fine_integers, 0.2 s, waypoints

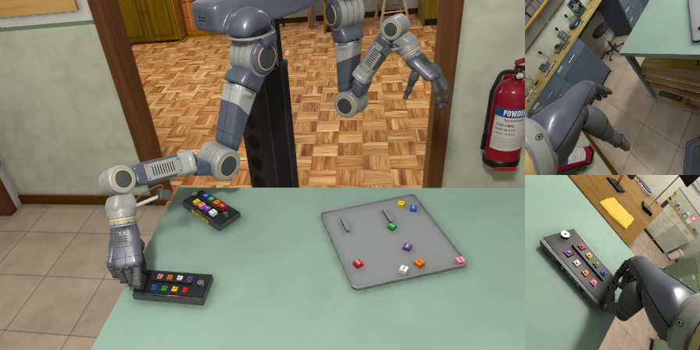R 167 -737 29, 0 0 -100, 76 -64 0, 9, tips 18 30 106, 18 64 108, 7 43 74, -10 41 65, -22 40 59. L 371 200 138, 0 0 -100, -100 0 0, 96, tips 15 12 123, 21 -106 124, 4 -106 125, -13 -107 122, -28 -104 102. Base. Camera 940 -1014 775, -62 56 -55, 72 68 -12
16739,-73717,2913,-28445,-13230,30,922,1753,2960,10597,1752,6425,10798,661,4338,7371,-974,4059,6531,-2165,3968,5870,37068,19999,13783,-22213,22206,54,9600,1507,1202,12308,2109,-10567,12423,401,-10621,12530,-1253,-10689,12155,-2814,-10438,10221,0,0,0

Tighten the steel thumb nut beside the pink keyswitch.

16773,-73756,2852,-25887,-17848,20,915,1758,2991,10617,1718,6418,10795,659,4347,7392,-975,4058,6596,-2144,3970,5853,37067,20020,13779,-22209,22202,57,9600,1507,1202,12308,2109,-10567,12423,401,-10621,12530,-1253,-10689,12155,-2814,-10438,10221,0,6,-2
